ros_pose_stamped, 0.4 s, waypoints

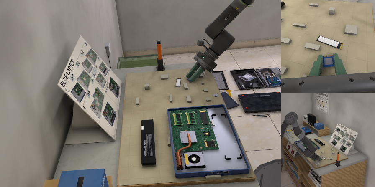R 587 37 32, 53 54 -66, 71 -70 -1, 26. Base. Camera 226 1138 724, 42 -72 -55, -89 -44 -10
pose: {position: {x: 0.5870, y: 0.0374, z: 0.0319}, orientation: {x: -0.839, y: -0.351, z: -0.382, w: 0.163}}
gripper: {position: 0.0257}
base: {forward: 0.0000, left: 0.0000, turn_left: 0.000}

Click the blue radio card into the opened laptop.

pose: {position: {x: 0.5715, y: 0.0679, z: 0.0627}, orientation: {x: -0.839, y: -0.354, z: -0.380, w: 0.163}}
gripper: {position: 0.0012}
base: {forward: 0.0003, left: -0.0002, turn_left: 0.000}
